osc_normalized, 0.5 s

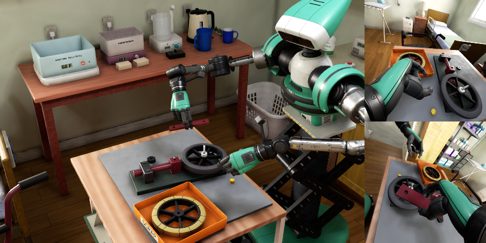R 553 -59 175, -15 16 -98, 33 94 10, 31, tips 14 23 125, 24 68 125, 6 69 125, -10 43 56, -22 42 51. L 512 222 164, 20 -71 -67, -96 -28 0, 24, tips 15 -20 124, 16 -74 125, 7 -44 74, -10 -40 66, -22 -39 60. Base. Camera 1032 1345 1053, -26 -82 -50, -95 32 -2

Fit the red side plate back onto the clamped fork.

[0.164, 0.496, -0.065, -0.160, -0.222, 0.436, 0.68, 0.000, 0.000, 0.000, 0.000, 0.000, 0.000, -0.007, 0.003, 0.007, 0.000, 0.000, 0.000, 0.000, 0.000, 0.000, 0.000, 0.000, 0.000, 0.000, 0.000, 0.000, 0.51, 0.000, 0.000, 0.000, 0.000, 0.000, 0.000, 0.000, 0.000, 0.000, 0.000, 0.000, 0.000, 0.000, 0.000, 0.000, 0.000, 0.000, 0.000]
